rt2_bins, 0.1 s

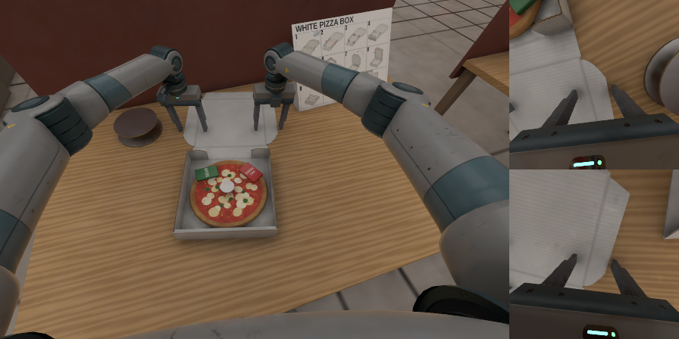R 752 -120 16, 0 7 -100, 3 -100 -7, 83. L 771 160 16, -1 -7 -100, 15 99 -7, 83. Base. Head -6 54. Camera 128 -7 628, 57 -6 -82, -10 -100 0

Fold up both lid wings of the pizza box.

0 128 131 129 128 128 128 88 128 125 129 128 128 128 89 128 128 128 128 128
